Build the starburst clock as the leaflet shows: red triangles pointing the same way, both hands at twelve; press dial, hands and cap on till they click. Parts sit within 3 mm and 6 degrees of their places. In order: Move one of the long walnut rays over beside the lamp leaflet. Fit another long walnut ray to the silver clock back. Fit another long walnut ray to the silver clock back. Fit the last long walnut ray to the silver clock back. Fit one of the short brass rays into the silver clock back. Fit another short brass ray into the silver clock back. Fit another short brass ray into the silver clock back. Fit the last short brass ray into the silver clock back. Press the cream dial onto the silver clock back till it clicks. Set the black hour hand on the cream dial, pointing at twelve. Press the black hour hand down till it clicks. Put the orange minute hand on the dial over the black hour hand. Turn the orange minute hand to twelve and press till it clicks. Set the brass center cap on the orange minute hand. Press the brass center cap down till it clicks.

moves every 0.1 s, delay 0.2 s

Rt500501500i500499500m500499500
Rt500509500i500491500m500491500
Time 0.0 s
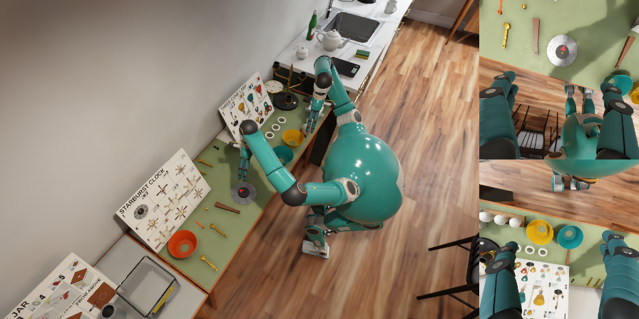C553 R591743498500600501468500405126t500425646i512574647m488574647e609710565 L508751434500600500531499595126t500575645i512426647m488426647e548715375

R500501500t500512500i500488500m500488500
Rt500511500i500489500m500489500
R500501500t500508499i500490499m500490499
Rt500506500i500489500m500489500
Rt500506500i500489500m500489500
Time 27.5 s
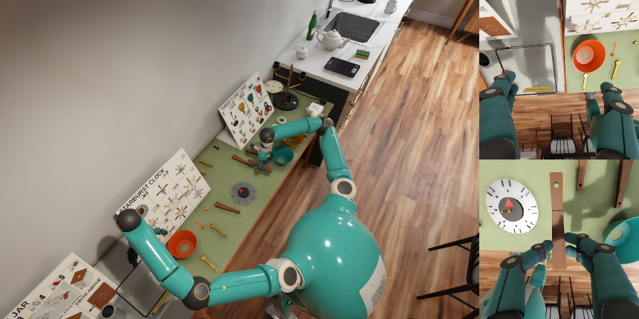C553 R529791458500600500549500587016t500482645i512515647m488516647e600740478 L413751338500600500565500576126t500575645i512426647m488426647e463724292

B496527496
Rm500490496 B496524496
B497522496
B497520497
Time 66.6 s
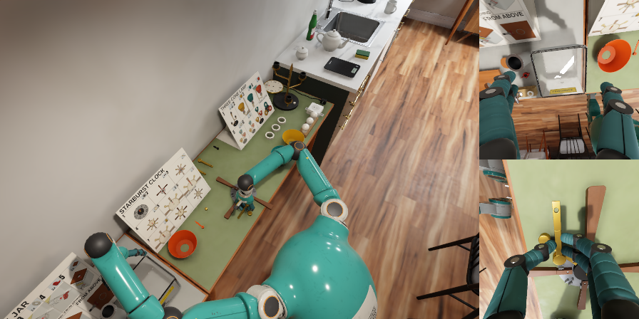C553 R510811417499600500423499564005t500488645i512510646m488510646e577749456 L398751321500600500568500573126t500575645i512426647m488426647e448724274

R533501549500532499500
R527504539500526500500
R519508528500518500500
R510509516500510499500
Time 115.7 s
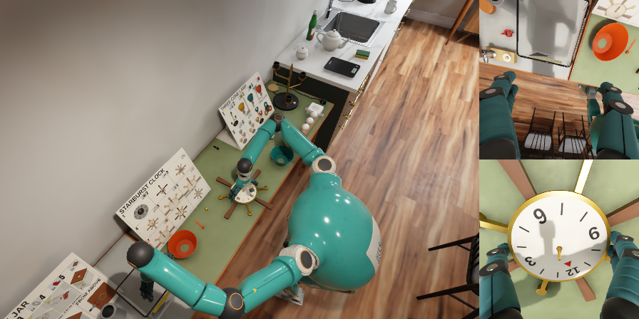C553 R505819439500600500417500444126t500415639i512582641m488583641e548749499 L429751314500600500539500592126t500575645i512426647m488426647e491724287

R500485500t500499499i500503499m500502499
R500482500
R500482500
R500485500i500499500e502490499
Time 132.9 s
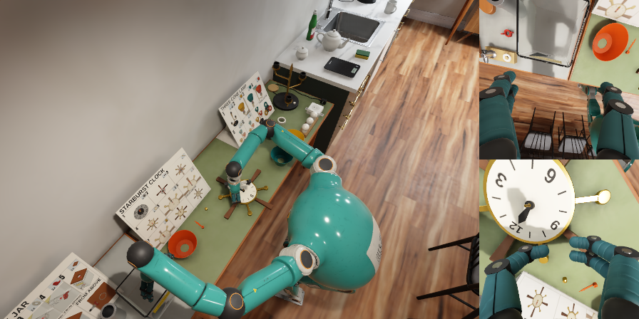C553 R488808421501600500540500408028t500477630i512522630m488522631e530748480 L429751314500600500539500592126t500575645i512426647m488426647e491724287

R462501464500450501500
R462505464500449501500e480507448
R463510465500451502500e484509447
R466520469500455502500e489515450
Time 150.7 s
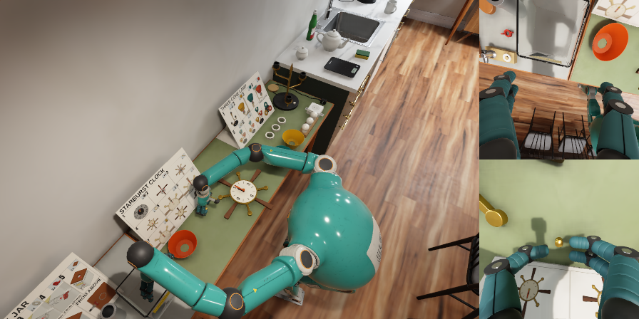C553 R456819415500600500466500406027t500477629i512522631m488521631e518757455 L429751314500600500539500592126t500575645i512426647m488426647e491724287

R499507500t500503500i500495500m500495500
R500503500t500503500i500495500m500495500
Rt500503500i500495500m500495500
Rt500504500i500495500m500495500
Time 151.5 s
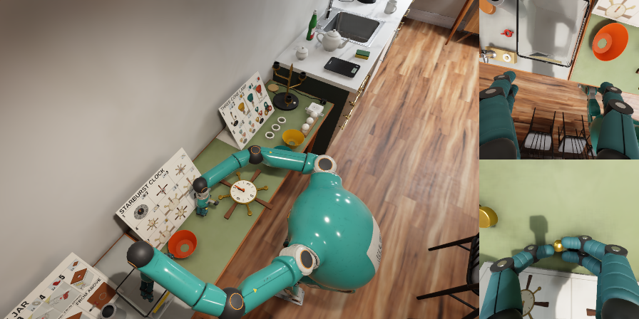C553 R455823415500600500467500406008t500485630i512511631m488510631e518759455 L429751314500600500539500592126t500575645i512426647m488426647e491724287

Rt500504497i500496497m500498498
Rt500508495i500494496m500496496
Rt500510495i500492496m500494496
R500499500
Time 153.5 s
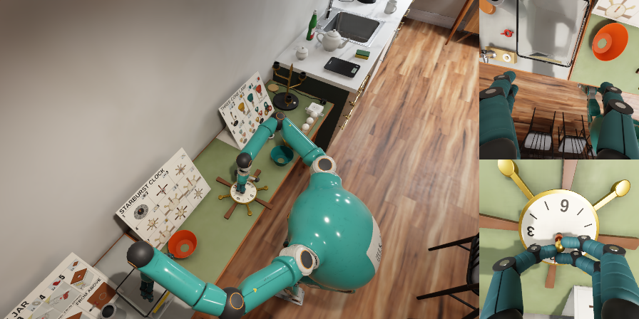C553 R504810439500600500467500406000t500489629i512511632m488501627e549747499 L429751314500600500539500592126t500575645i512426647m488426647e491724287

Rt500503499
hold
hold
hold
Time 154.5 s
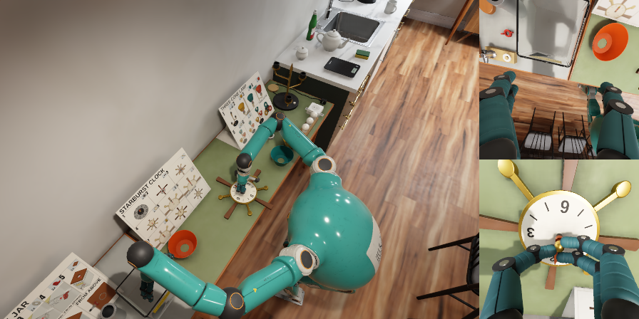C553 R505810439500600500467500406002t500488630i512510631m488503629e548748499 L429751314500600500539500592126t500575645i512426647m488426647e491724287

R500503500
R500503500
R500502500
R500501500
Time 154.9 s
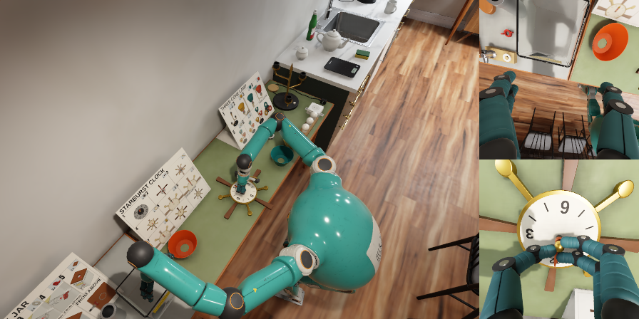C553 R505812439500600500467500406002t500488630i512510631m488503629e548748499 L429751314500600500539500592126t500575645i512426647m488426647e491724287

hold
hold
R500502500
R500503500
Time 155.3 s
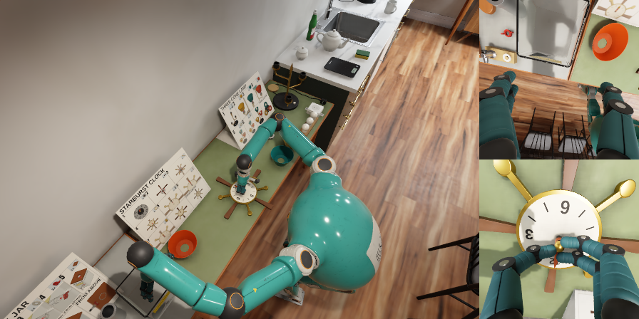C553 R505812439500600500467500406002t500488630i512510631m488503629e548748499 L429751314500600500539500592126t500575645i512426647m488426647e491724287

R500504500
R500505500i500492495
R500506500t500505498i500491494m500499499
R500507500t500506498m500498499
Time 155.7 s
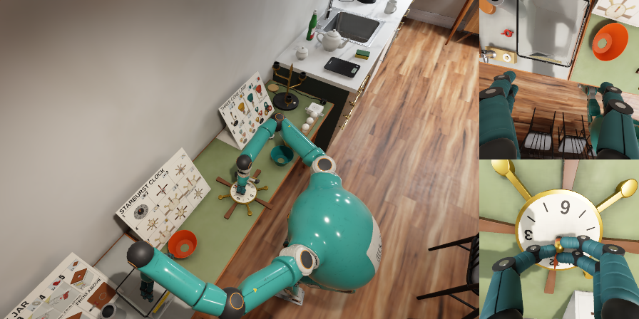C553 R505813439500600500467500406002t500488629i512509631m488503629e548749499 L429751314500600500539500592126t500575645i512426647m488426647e491724287

Ri500490495
Rt500508497i500490495m500497499
Rt500509496i500489495
hold
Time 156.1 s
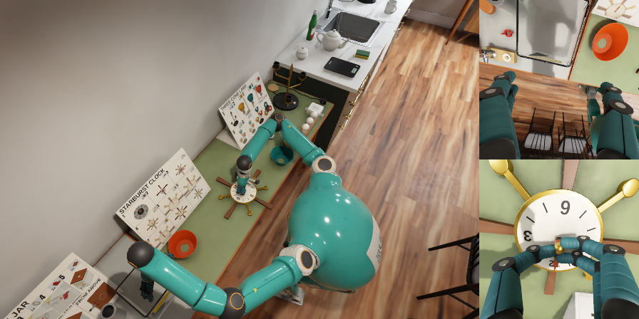C553 R505814439500600500467500406001t500488629i512509630m488501628e548749499 L429751314500600500539500592126t500575645i512426647m488426647e491724287

hold
R500505500
R500506500
R500507500
R500507500
hold
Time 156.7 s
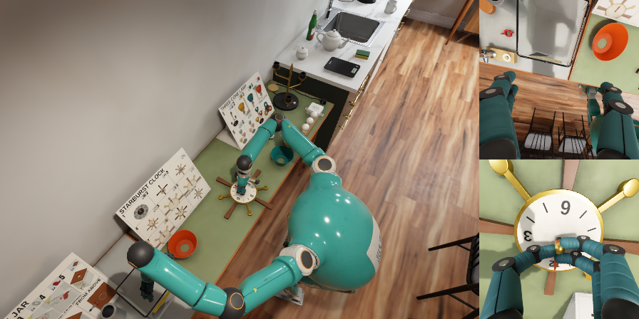C553 R505814439500600500467500406000t500488629i512509630m488500627e548750499 L429751314500600500539500592126t500575645i512426647m488426647e491724287

hold
R500507500
R500508500e499501499
Re499500499
R500508500
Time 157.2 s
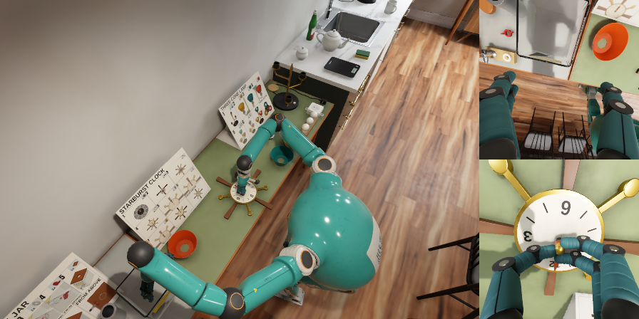C553 R505814439500600500467500406000t500489628i512509629m488500627e548749499 L429751314500600500539500592126t500575645i512426647m488426647e491724287

hold
Rt500508496i500491497
hold
hold
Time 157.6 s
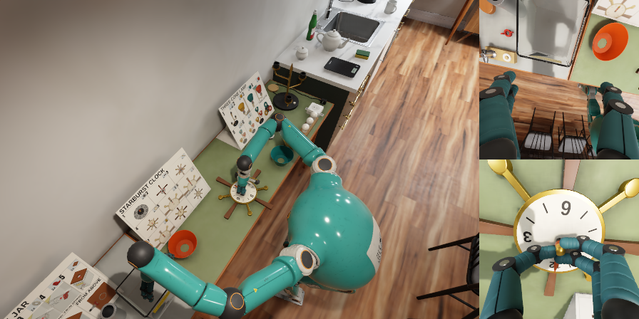C553 R505815439499600500467500406000t500489627i512509629m488500627e548749499 L429751314500600500539500592126t500575645i512426647m488426647e491724287

R499508500
R499508499
R500509499
hold
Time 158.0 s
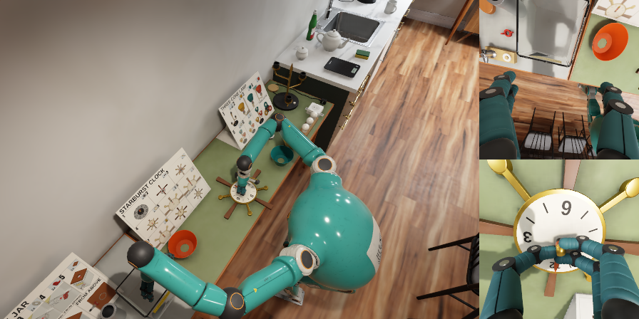C553 R505815439499600500466500406000t500489626i512508628m488500627e548749499 L429751314500600500539500592126t500575645i512426647m488426647e491724287

hold
R500505500t500504499i500496500
R500502499t500501500i500499500
R500501499t500498500i500501500m500502500
R500500499t500497500i500503500m500503500
R500499500t500497500i500503500m500505500
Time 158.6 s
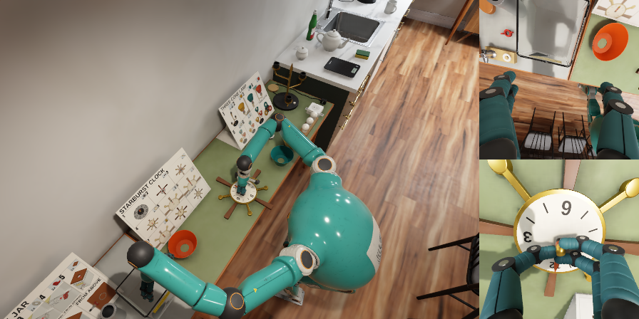C553 R505815439500600500466500406000t500488627i512508628m488500627e548749499 L429751314500600500539500592126t500575645i512426647m488426647e491724287

R500497500t500495501i500506501m500512502
R500492500t500494501i500507501m500517503
R500488500t500498502i500506502m500517504
R500487500i500502502m500509503
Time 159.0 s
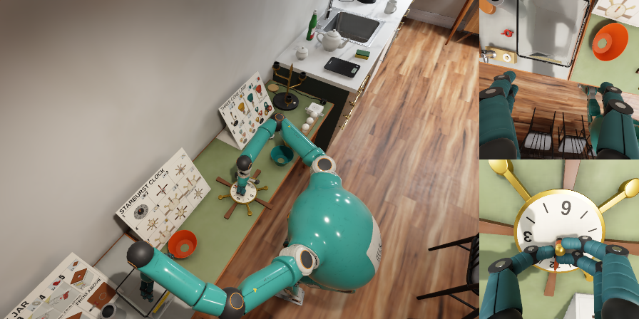C553 R505814439500600500467500406009t500484627i512513629m488507627e548748499 L429751314500600500539500592126t500575645i512426647m488426647e491724287

R500489500i500500501m500502501
R500494500m500498500
hold
Rm500498500
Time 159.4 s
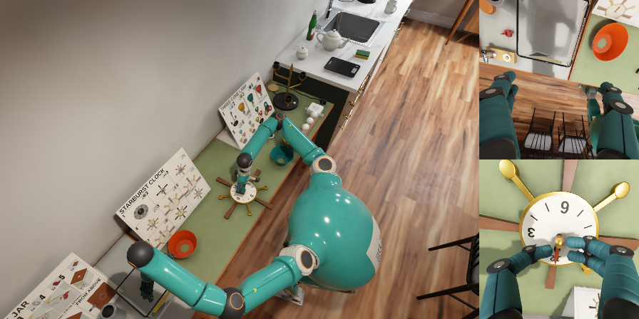C553 R505809439500600500467500406018t500483629i512517631m488519630e549746499 L429751314500600500539500592126t500575645i512426647m488426647e491724287

hold
Rt500503500i500496500m500496500
R498500500t500504500i500495500m500495500
R497500500t500504500i500495500
Rt500504500i500495500m500495500
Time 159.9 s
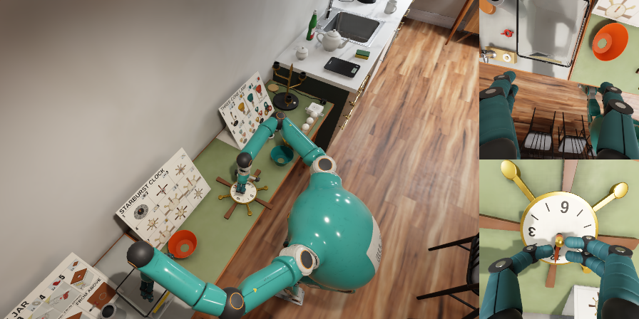C553 R504808439500600500467500406012t500485629i512514631m488514630e549746499 L429751314500600500539500592126t500575645i512426647m488426647e491724287

Ri500495500m500495500
R500501501t500503500i500495500m500495500
R500502500t500503500i500495500m500495500
R500504500t500504500i500496500m500495500
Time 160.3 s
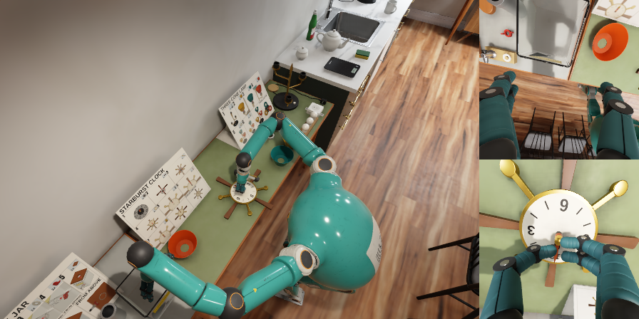C553 R504809439500600500467500406003t500489629i512508631m488509630e548747499 L429751314500600500539500592126t500575645i512426647m488426647e491724287

R500505500t500504500
R500505500t500504500m500498500
R500506500t500501499i500497499m500498499
R500507500t500504497i500495498m500496498
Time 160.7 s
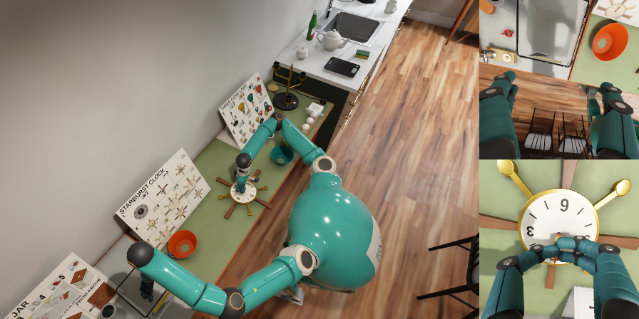C553 R504810439500600500467500406000t500493629i512505631m488504630e548747499 L429751314500600500539500592126t500575645i512426647m488426647e491724287

R500508500t500507495i500493496m500493496
R500508501i500494497m500493496
R501508501
hold
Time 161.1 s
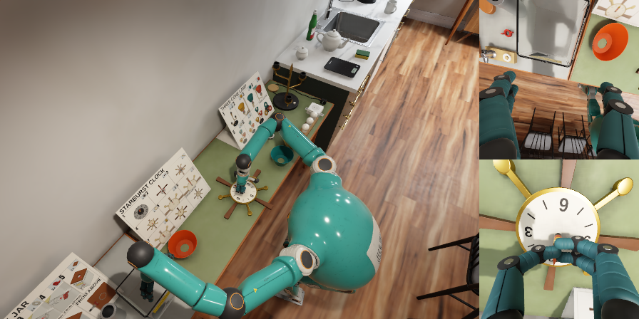C553 R504811439500600500467500406000t500495626i512502628m488502629e548748499 L429751314500600500539500592126t500575645i512426647m488426647e491724287

hold
R501502501i500496500m500496498
R501496501t500497502i500504504m500505502
R501488501t500480509i500521509m500520508e502490499
R501480500t500470510i500532509m500528509
R501472499t500471508i500531507m500531507
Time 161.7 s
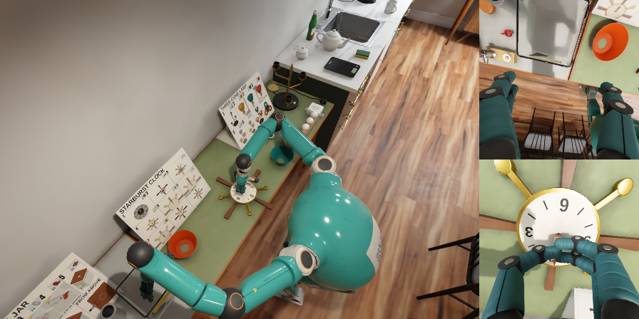C553 R504810439500600500467500406000t500494628i512504630m488503630e548746499 L429751314500600500539500592126t500575645i512426647m488426647e491724287

R502466498
R507463495m500512501
R513463492t500497500
R518468489
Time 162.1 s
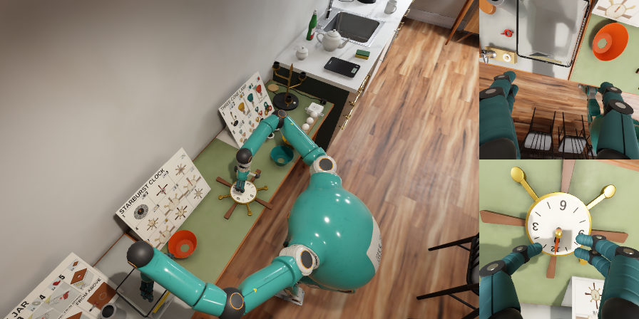C553 R505797439500600500466500406055t500463637i512536638m488535638e550740498 L429751314500600500539500592126t500575645i512426647m488426647e491724287

R519475487e504483496
R516483489t500499500
R511490493
R505496497
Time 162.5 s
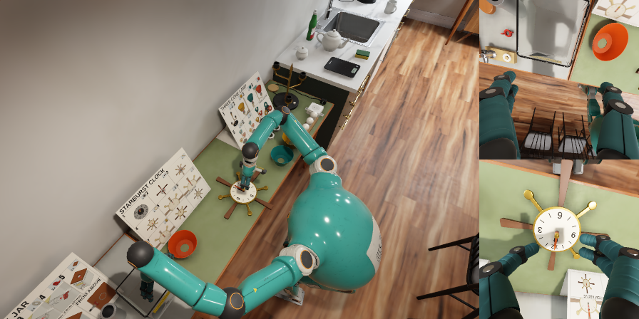C553 R512784434499600500466500406059t500461637i512537638m488538639e552733496 L429751314500600500539500592126t500575645i512426647m488426647e491724287

hold
hold
hold
hold
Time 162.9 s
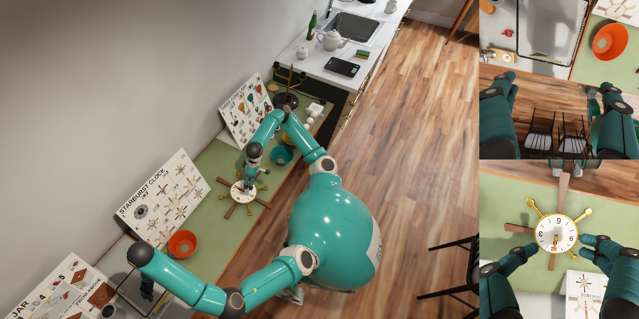C553 R514782432500600500466500406060t500461637i512537638m488538639e552732496 L429751314500600500539500592126t500575645i512426647m488426647e491724287

hold
hold
hold
hold
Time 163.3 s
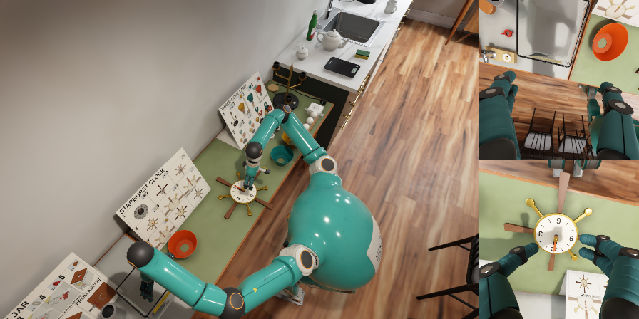C553 R514782432500600500466500406060t500461637i512537638m488538639e552732496 L429751314500600500539500592126t500575645i512426647m488426647e491724287

hold
hold
hold
hold
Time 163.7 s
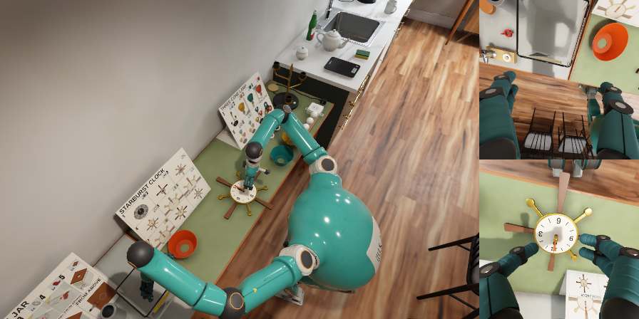C553 R514782432500600500466500406060t500461637i512537638m488538639e552732496 L429751314500600500539500592126t500575645i512426647m488426647e491724287

done
